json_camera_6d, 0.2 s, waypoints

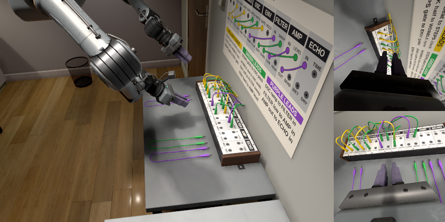R 72 -39 1010, 80 36 48, 20 61 -77, 16. L 96 -243 1124, 74 60 30, 61 -41 -68, 16. Base. Camera 729, -5 -78 -63
{"right": {"position": [0.072, -0.039, 1.010], "rotation": [0.568, -0.710, -0.416, 0.196, 0.608, -0.769], "gripper": 0.016}, "left": {"position": [0.096, -0.243, 1.124], "rotation": [0.285, -0.685, 0.671, 0.610, -0.411, -0.678], "gripper": 0.016}, "base": [0.000, 0.000, 0.000]}

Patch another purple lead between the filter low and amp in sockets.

{"right": {"position": [0.072, -0.037, 1.009], "rotation": [0.578, -0.703, -0.414, 0.196, 0.612, -0.766], "gripper": 0.016}, "left": {"position": [0.071, -0.239, 1.121], "rotation": [0.519, -0.843, 0.139, 0.271, 0.008, -0.963], "gripper": 0.016}, "base": [0.000, -0.001, 0.000]}
